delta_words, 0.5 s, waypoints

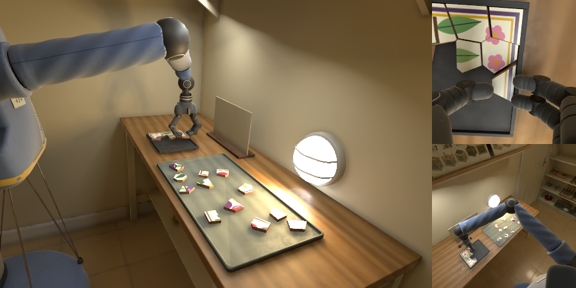R -123 483 1303, 0 100 0, 89 0 46, 25, tips 0 -26 159, 15 21 160, -15 22 160. Base. Camera 519, 3 37 93, 100 -7 0

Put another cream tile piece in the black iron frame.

R right 2 down 12 away 2 close 15t500505498i500496498m500495498 B500500500
